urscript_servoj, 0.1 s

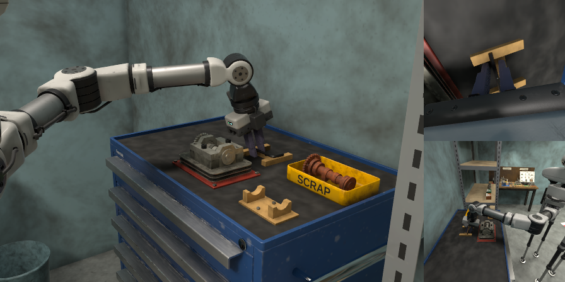R joints -27 98 88 76 90 78 64, 896 -145 979, 27 -12 -95, 88 -38 30, 17. Torso joints 633. Base. Camera -35 -618 1357, 79 52 -32, 55 -84 -1
servoj([-0.4697, 1.7098, 1.5397, 1.3217, 1.5762, 1.3624, 1.1087])
rq_move(216)
set_torso([0.633])
set_base([0.000, 0.000, 0.0000])

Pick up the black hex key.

rq_move(255)
